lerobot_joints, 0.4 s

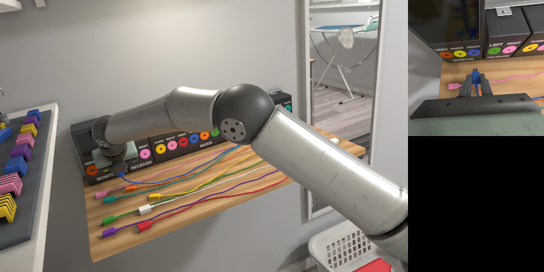R joints -27 45 -13 62 -21 44 50, 783 177 63, 59 -21 -78, -33 -95 0, 19. Torso joints 460. Base. Camera -17 473 482, 72 -57 -40, -66 -73 -15
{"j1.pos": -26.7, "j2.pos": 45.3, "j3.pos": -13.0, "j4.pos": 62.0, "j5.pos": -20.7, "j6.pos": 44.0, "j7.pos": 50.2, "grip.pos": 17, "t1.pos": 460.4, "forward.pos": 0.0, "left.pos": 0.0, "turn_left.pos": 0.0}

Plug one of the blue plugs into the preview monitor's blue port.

{"j1.pos": -26.4, "j2.pos": 45.9, "j3.pos": -12.9, "j4.pos": 60.9, "j5.pos": -20.5, "j6.pos": 44.4, "j7.pos": 50.0, "grip.pos": 0, "t1.pos": 460.4, "forward.pos": 0.0, "left.pos": -0.1, "turn_left.pos": 0.0}
